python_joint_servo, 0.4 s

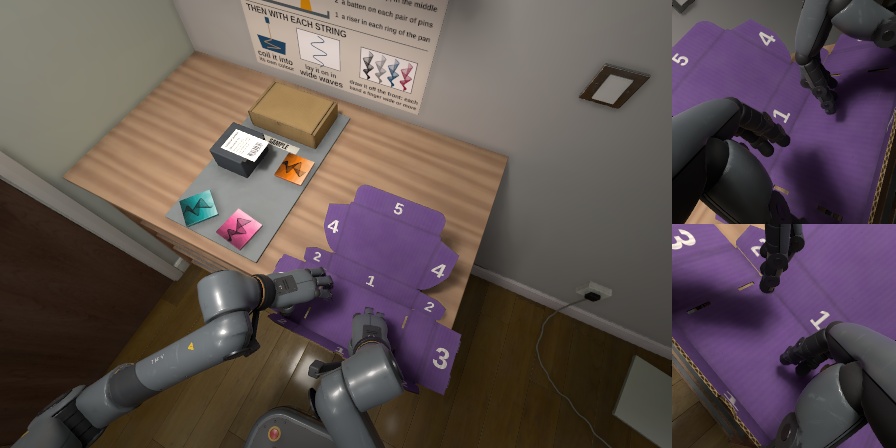R joints 14 19 -36 119 13 -96 35, 478 -70 919, -23 -2 -97, 95 21 -23, 95, tips 17 -9 123, 29 103 125, 6 103 125, -18 103 121. L joints 15 30 -30 121 35 -72 4, 519 66 943, 4 -6 -100, -72 69 -7, 80, tips 17 0 124, 28 -95 126, 6 -97 125, -17 -96 121. Torso joints 712. Base. Camera 403 -69 1636, 41 19 -89, 36 -93 -3
right.servo_j([0.253, 0.335, -0.625, 2.074, 0.234, -1.675, 0.613])
right.gripper.move(0.095)
right.move_thumb(0.017, -0.009, 0.123)
right.move_index(0.029, 0.103, 0.125)
right.move_middle(0.006, 0.103, 0.125)
right.move_ring(-0.018, 0.103, 0.121)
left.servo_j([0.263, 0.517, -0.526, 2.105, 0.607, -1.265, 0.070])
left.gripper.move(0.080)
left.move_thumb(0.017, 0.000, 0.124)
left.move_index(0.028, -0.095, 0.126)
left.move_middle(0.006, -0.097, 0.125)
left.move_ring(-0.017, -0.096, 0.121)
torso.move(0.712)
base.move(0.000, 0.000, 0.000)

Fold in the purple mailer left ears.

right.servo_j([0.353, 0.290, -0.572, 1.951, 0.360, -1.805, 0.590])
right.gripper.move(0.096)
right.move_thumb(0.017, -0.017, 0.119)
right.move_index(0.030, 0.110, 0.121)
right.move_middle(0.006, 0.111, 0.123)
right.move_ring(-0.019, 0.111, 0.119)
left.servo_j([0.150, 0.483, -0.522, 2.189, 0.356, -1.294, 0.305])
left.gripper.move(0.075)
left.move_thumb(0.017, -0.002, 0.123)
left.move_index(0.028, -0.096, 0.125)
left.move_middle(0.006, -0.092, 0.125)
left.move_ring(-0.017, -0.092, 0.121)
